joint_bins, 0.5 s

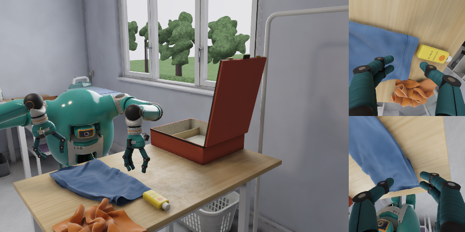R joints 102 75 -46 110 -71 100 -22, 464 -188 170, -6 20 -98, -9 -98 -19, 55, tips 0 -37 145, 12 35 147, -12 35 147. L joints 113 43 -58 63 -101 98 70, 668 122 116, 12 -3 -99, 88 46 10, 55, tips 0 37 145, 12 -36 147, -12 -35 146. Torso joints 354. Base. Camera 1745 -223 624, -87 42 -25, 44 90 -1

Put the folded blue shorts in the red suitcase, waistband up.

128 128 128 128 128 128 128 111 128 128 128 128 128 128 128 128 128 126 123 129 104 132 132 161 111 128 128 128 128 128 128 128 128 128 128 128 128 128
